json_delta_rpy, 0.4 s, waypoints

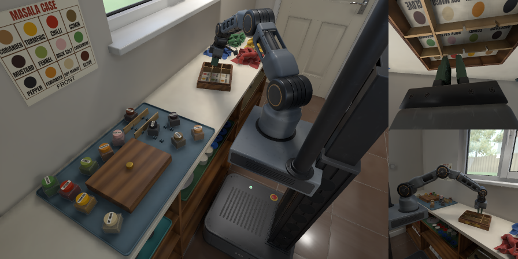R 512 -398 90, 16 7 -98, -39 92 0, 14. Base. Camera 46 734 703, 33 -64 -69, -88 -48 2

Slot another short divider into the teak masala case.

{"arm": {"position": {"x": 18.0, "y": 146.2, "z": 14.6}, "rotation": {"roll": 0.1, "pitch": 0.1, "yaw": 19.5}}}
